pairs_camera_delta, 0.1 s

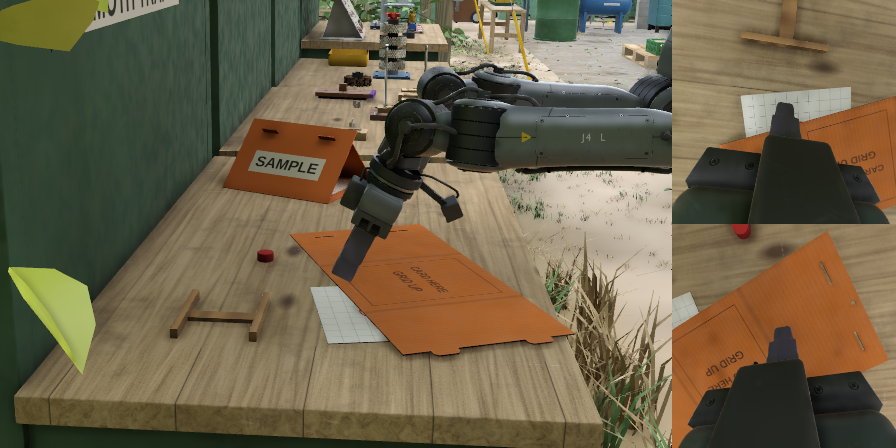R 71 -23 1511, -44 86 27, 2 -29 96, 0. L 12 58 1237, -44 85 30, 11 -28 95, 0. Base. Camera 489, 2 -96 -29

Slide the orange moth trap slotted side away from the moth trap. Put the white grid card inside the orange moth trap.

R: position x=+0 y=+18 z=+5 grip=+1 | L: position x=+0 y=+18 z=+6 grip=+1 | base forward=+0 left=+0 turn_left=+0.0
